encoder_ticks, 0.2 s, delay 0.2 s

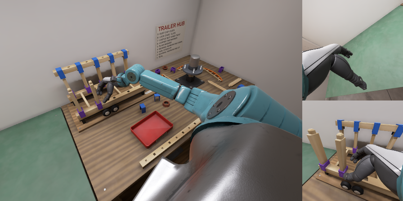R joints 28 47 -16 92 60 -48 40, 581 -327 122, 24 58 -78, 95 -30 6, 50, tips 15 14 124, 21 79 126, 4 79 125. L joints 51 74 -32 117 65 -78 35, 472 378 242, 0 0 -100, -100 0 0, 96, tips 15 12 123, 21 -106 124, 4 -106 125. Torso joints 362. Base. Head -54 44. Camera 98 -67 563, 42 -59 -69, -81 -58 0
2362,2585,1871,3092,2727,1498,2500,50,15,14,124,21,79,126,4,79,125,2629,2896,1679,3379,2792,1165,2451,96,15,12,123,21,-106,124,4,-106,125,362,0,0,2048,1429,2543

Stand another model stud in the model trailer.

2299,2614,1900,3181,2703,1493,2561,50,15,14,124,21,79,126,4,79,125,2628,2896,1679,3380,2792,1165,2451,96,15,12,123,21,-106,124,4,-106,125,362,0,0,2048,1430,2543
